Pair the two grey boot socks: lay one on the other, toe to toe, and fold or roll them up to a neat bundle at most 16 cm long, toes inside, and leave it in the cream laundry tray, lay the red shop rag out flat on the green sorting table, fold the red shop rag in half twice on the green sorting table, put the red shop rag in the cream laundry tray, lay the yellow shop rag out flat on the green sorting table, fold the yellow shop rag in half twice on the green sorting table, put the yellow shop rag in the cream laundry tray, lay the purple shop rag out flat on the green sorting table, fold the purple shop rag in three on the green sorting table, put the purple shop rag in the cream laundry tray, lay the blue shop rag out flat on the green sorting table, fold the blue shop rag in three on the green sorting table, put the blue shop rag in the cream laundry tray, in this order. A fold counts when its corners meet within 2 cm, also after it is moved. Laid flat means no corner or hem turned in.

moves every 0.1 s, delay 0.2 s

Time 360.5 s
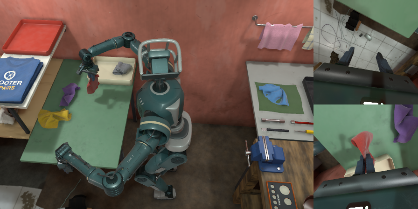C552 R390821558500600500405500532006e451772600 L388833402500600500600500509066e452773361

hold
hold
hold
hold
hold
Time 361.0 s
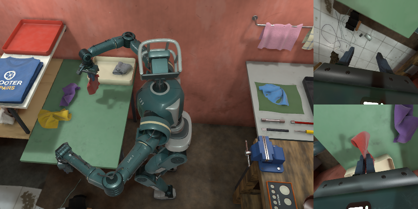C552 R390821558500600500405500532006e451772600 L388833402500600500600500509066e452773361

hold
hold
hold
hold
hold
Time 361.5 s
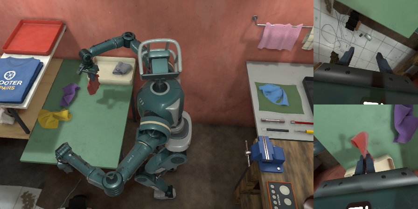C552 R390821558500600500405500532006e451772600 L388833402500600500600500509066e452773361

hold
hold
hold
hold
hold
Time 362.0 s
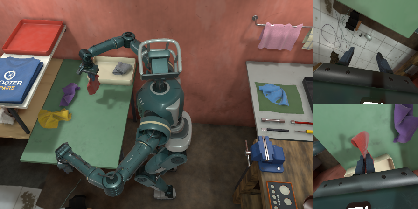C552 R390821558500600500405500532006e451772600 L388833402500600500600500509066e452773361

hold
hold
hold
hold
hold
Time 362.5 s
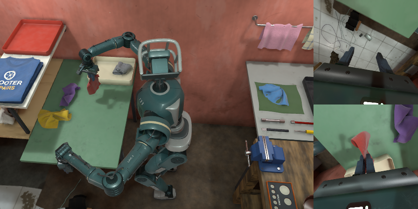C552 R390821558500600500405500532006e451772600 L388833402500600500600500509066e452773361

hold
R500497508501507500500
R501495516501514500500
R502494520501517501500
R502495520501518501500
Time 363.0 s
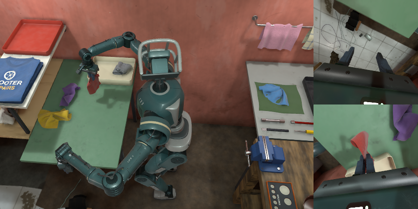C552 R389820560500600501408499538006e452772600 L388833402500600500600500509066e452773361

R501495519502518500500
R501496519502517500500e507494504
R501497519502517500500e507495504
R502497519502517501500
R502498519502517501500
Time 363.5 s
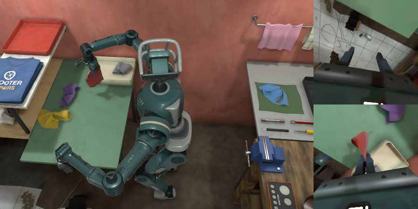C552 R390818571499600503424497565006e456771603 L388833402500600500600500509066e452773361

R501499519502517501500
R501500520502517501500
R502500521503517501500
R502500522504516502500
R502501523504516502500
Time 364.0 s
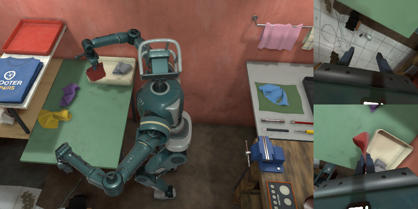C552 R391817581500600507448494585006e459771605 L388833402500600500600500509066e452773361

R502501522504517502500
R501501521504517501500
R501502518504517502500
R501503516504516502500
R501505513504513502500
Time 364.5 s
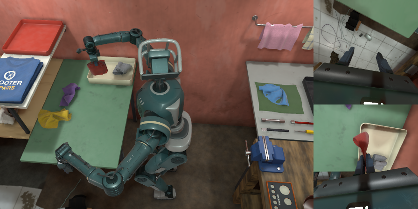C552 R392818593500599514477486596006e462772607 L388833402500600500600500509066e452773361

R501507510504510501500
R500514508504507501500e502502501
R500521507504506501500e502502501
R501524506503505501500
R500522504503504501500
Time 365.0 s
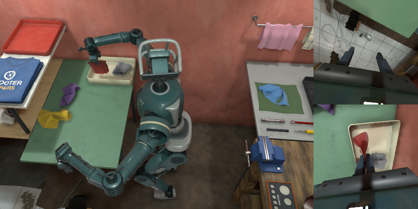C552 R392823599501598521497479598006e463773608 L388833402500600500600500509066e452773361

R500517501504504500500
R499510497504503500500
R499505490504502501500
R499503484504502501500
R499502479504502500500
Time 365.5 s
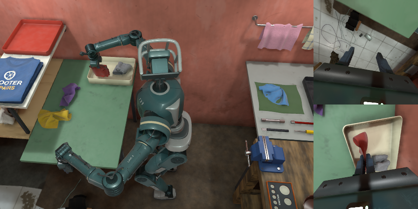C552 R392832600502596528504472596006e462775608 L388833402500600500600500509066e452773361

R498502478503501500500
R498503479503501500500
R499505481503501500500
R499507483
R499509485501501500500
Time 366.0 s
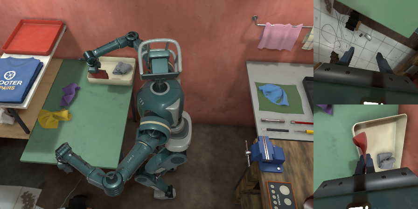C552 R391833589502594534506466594006e457775605 L388833402500600500600500509066e452773361

R499510486501501500500
R499512486502500500500
R499513486e491501493
R499513486501500500500
R498512487
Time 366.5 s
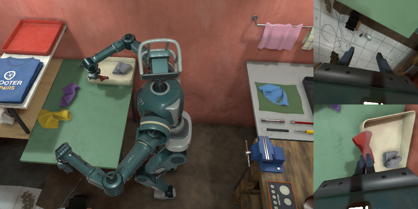C552 R391839581502593537507463593006e452777601 L388833402500600500600500509066e452773361

R499514488
R499514489499500500500
R499514489
R499514488498500500500
R499514488
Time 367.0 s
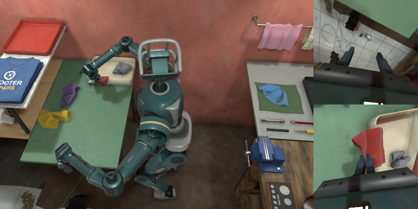C552 R390846574502593536507464593006e448779598 L388833402500600500600500509066e452773361

R499514488498500501500
R499514488
R499513488497500500500
R499512487496501500500
R499512486496500500500
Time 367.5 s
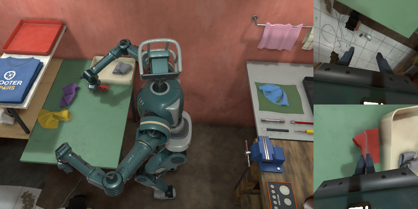C552 R390854568501594534506466594006e446783595 L388833402500600500600500509066e452773361

R499511486496500501500
R499509485496500501500
R499508484496500500500e496503495
R500507483496500500500e495502494
R501506483496500500500e496503495
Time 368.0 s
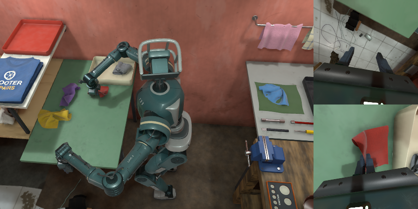C552 R390859560501596527507473596006e444786593 L388833402500600500600500509066e452773361

R501505483497500501500e496504495
R500504482497501501500e495504494
R501503482497500500500e495503494
R501503482497500500500e494502493
R501502482
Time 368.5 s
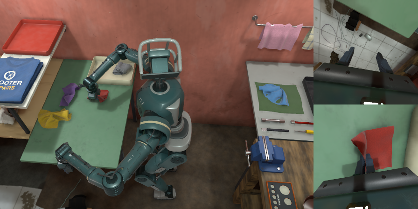C552 R390862551501598521507479598006e441788590 L388833402500600500600500509066e452772361

R501502483498500500500
R500501489
hold
hold
hold
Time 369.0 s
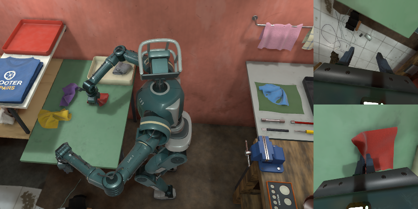C552 R390863543501598518507482598006e439789586 L388833402500600500600500509066e452773361

R500501498500500500510
R500501496500500500516
R500500495
R499499494500500500512
R499500494499500500500
R499500494498500500514
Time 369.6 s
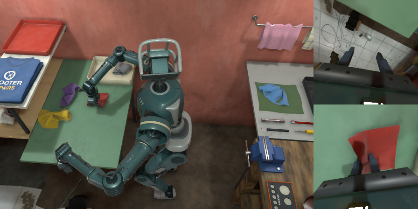C552 R390863542501598518507482598022e438789585 L388833402500600500600500509066e452773361

R500499494497500500500
R500499492
R499499489498500500500
R499499485498500500500
R499499483
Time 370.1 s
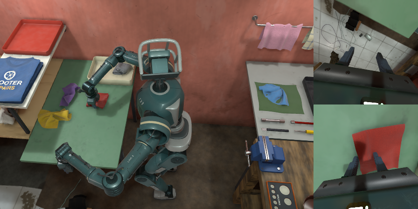C552 R390863538501599515506485599045e438790584 L388833402500600500600500509066e452773361

R499499482498500501500
R498498485
R499495489498500501504
R502488495498500505500
R505480501499499509500
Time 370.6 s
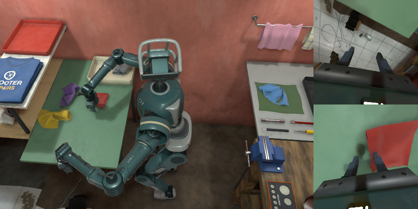C552 R389862530500599511507489599045e435791580 L388833402500600500600500509066e452773361

R507477505499499511500e513486521
R508478507498499512500e515485522
R509485508498499513500
R509493509498500514500
R508497510498500514500
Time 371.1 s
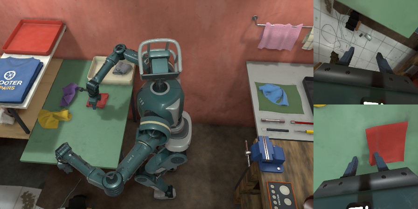C552 R392852530484598508507493600049e440785588 L388833402500600500600500509066e452773361

R508499511498499514500
R509499512498499514500
R509500512498500513500
R505499507499500508500
R502500502
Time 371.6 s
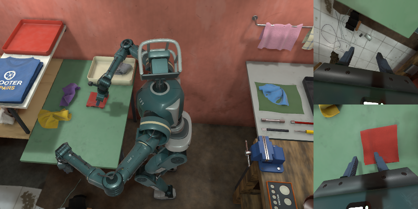C552 R396850536459591504507498600049e451786600 L388833402500600500600500509066e452773361

hold
R500501500500500500500
R500500500
R501500501500500501504
R503500508500500505500
R506501515501500510506
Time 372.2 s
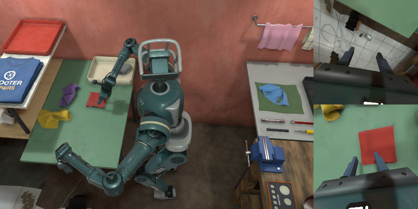C552 R398850538453588503507500600049e455787602 L388833402500600500600500509066e452773361

R508502519501500513500
R509502519501500513500
R509501519501500513500
R509501519500500514504
R508501519500500514500
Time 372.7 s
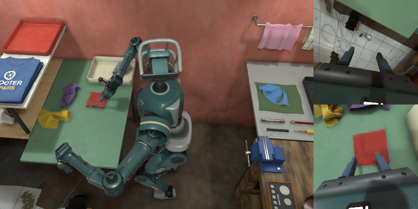C552 R401851545438579504507500600055e465789609 L388833402500600500600500509066e452773361

R508501519501501513500
R508500519501501513500
R507500517501500512500
R505501511501500508500
R501500504
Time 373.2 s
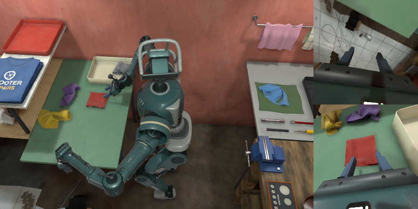C552 R406851556421561506507500600059e481791615 L388833402500600500600500509066e452773361

hold
hold
R493500493500501493500e483497497
R486501485499501486500e468496492
R483501482499501483500e463496489
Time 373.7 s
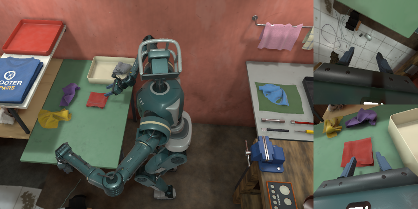C552 R407851558417556506507500600059e485791616 L388833402500600500600500509066e452773361

R485501483499501482500e464494488
R486500484499501483500
R487499485499502483497
R488501486499502482497
R489501487499502482500
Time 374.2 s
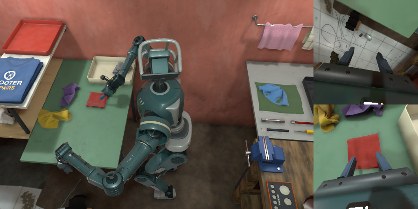C552 R399851550436577507509499600059e467789610 L388833402500600500600500509066e452773361

R490501488499502483500
R491500489499501483500
R493500490499501483500
R494500491499502483500
R495502493499502485500e481494483
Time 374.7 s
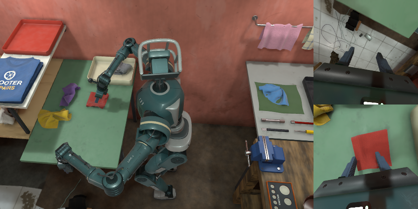C552 R393852543464593507512497599056e452786601 L388833402500600500600500509066e452773361

R496504494499501487500e483497483
R497511494499501490500
R497521495499500492500
R497527496500500494500
R498526496500500494497
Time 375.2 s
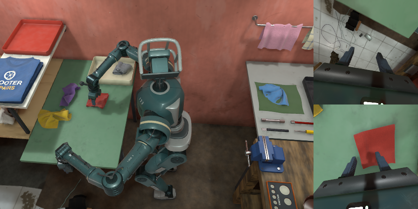C552 R390853539489599506514496599056e443785592 L388832402500600500600500509066e452772361

R499520497500501495500
R499512499499501496495
R500505502500500498500
R500502503501500499495
R501502504
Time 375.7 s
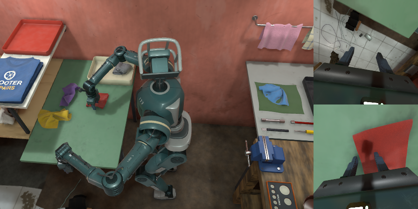C552 R389865537500600505514495599048e439791587 L388833402500600500600500509066e452772361

R501502504501500500495
R501502505
R501502504501500500496
R501502505
R501502504501500500495
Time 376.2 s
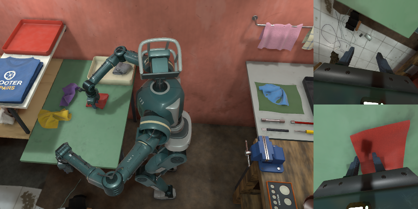C552 R389865538500600506514494599038e439791587 L389833402500600500600500509066e452772361

R501502504
R500502503501500500495
R500502504502500500500
R501503504502500500495
R501503504502500499500
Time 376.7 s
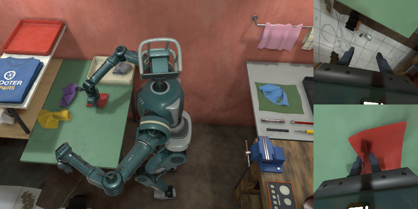C552 R390865540500600508514492599024e440790587 L389833402500600500600500509066e452772361

R501502503502500499495
R501502504503500500500
R501503503503500500495
R501503504503500499500
R501502504504500499496
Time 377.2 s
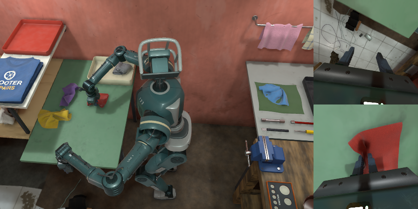C552 R390865542501599512514488598014e439790587 L388833402500600500600500509066e452772361

R501503505505500499500
R501502504505500500500
R500503504504500500500
hold
hold
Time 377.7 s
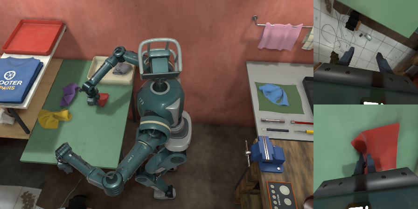C552 R390864542502598519513481597009e438790585 L389833402500600500600500509066e452772361

hold
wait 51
R501494505500501500500
R501485506499500501500e504490508
R500478505498500502500e505485510
R501477505498500501500e507489510
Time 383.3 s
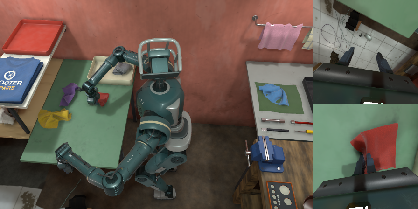C552 R390863544502598519514481597008e438789585 L388833402500600500600500509066e452772361

R501476509496500501500e510490513
R501477512494499500500
R502478515494499500500
R501475515494498500500
R501474515495496500500
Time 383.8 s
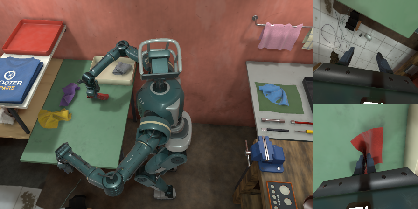C552 R391850548500599512513488598008e443783592 L388833402500600500600500509066e452773361

R499472514495494500500
R498472513495493500500
R497471513496492500500
R496474514498490500500
R494478515499487501500
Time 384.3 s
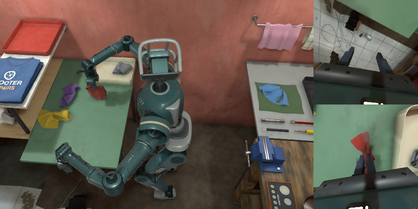C552 R390836556499600502504498600008e450779599 L388833402500600500600500509066e452773361

R493481517500485501500
R492482519502484502500e504489502
R491483519503484502500e504491502
R490484519502484502500e504493502
R489487521502484502500e504495502
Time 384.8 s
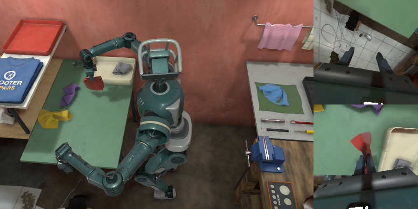C552 R387825565496600502478497598008e453774601 L388833402500600500600500509066e452773361

R489490522502483502500
R489493522503483502500
R489495522503484503500
R489496522503484503500
R489498523503484503500
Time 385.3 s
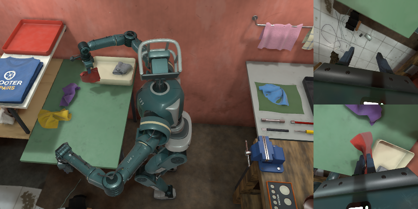C552 R381819576492600504450492586008e454772602 L388833402500600500600500509066e452773361

R489499524504483503500
R489499525504483503500
R489499525504484502500
R488499525504484502500
R488499525504484503500
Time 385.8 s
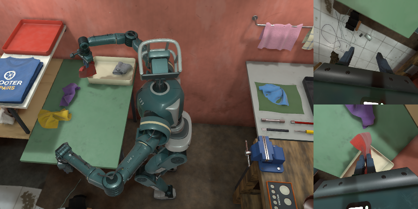C552 R375818589485599507428484567008e455773603 L388833402500600500600500509066e452773361

R488499525504484503500
R489499526504484503500
R489499526504484503500
R489500526504484503500
R489501526504485502500e497498497
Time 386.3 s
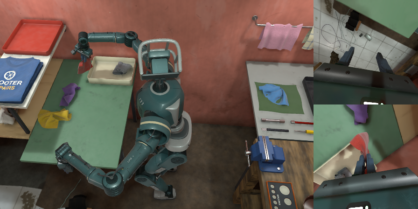C552 R369817602478597509412476542008e455773603 L388833402500600500600500509066e452773361

R489505526505486502500
R488508527505487502500
R490512526505487501500
R492514522505488501500
R495515515503491501500
